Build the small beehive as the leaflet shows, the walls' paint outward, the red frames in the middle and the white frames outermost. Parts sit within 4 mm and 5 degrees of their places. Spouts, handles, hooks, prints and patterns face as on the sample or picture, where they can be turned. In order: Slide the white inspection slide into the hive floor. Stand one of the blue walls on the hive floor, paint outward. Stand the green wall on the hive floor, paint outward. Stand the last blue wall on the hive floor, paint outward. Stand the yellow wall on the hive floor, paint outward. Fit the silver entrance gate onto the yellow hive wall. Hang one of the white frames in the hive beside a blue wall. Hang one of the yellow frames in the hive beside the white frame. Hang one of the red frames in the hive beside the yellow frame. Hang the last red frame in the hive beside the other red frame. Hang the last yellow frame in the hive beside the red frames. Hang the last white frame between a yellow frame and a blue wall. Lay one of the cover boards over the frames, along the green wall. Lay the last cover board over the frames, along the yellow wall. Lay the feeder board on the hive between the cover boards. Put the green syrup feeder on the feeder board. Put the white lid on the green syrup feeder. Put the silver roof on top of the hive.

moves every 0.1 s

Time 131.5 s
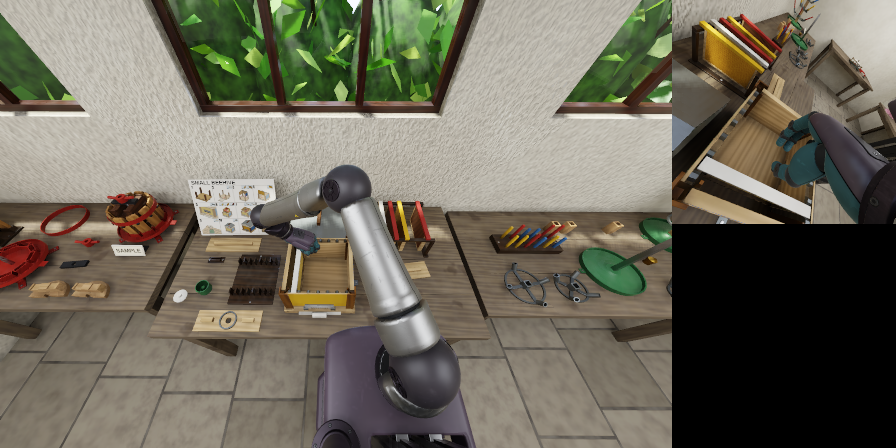C552 R477683368500600499600500497024t515528624i523566625m507566626r490541563l478540556e509577336 E500552

R566501534500499500500r500500502
R567507535
R568509535r500500502l500500501
R568511535
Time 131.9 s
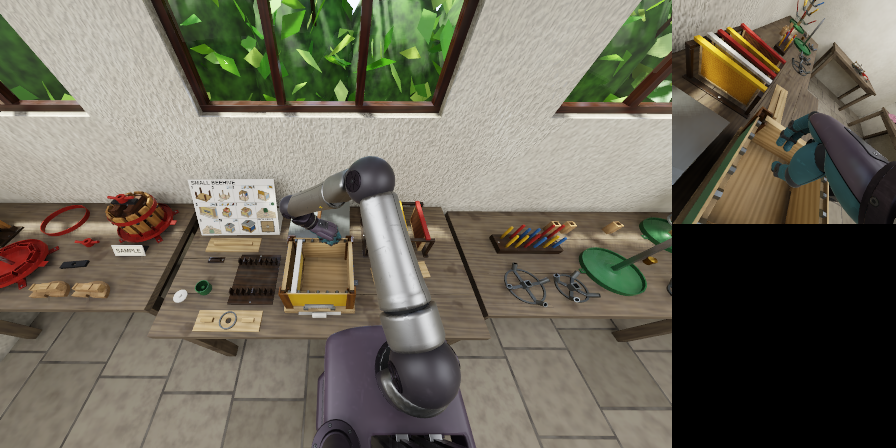C552 R497685379500600499600500498024t515528624i523566625m507566626r490541566l478540558e520574338 E500552

R568511535
R568512535501499500500l501499501
R568511535
R568511536
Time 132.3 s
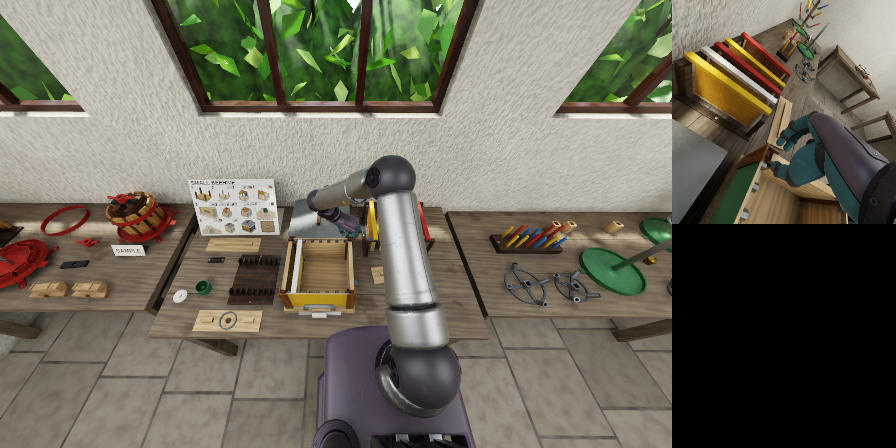C552 R518689390500600499600500498024t515528624i523566625m507566626r490541566l479539559e531575341 E500552

R568511536
R568512535
R569512535e528517508
R568512535501499500500
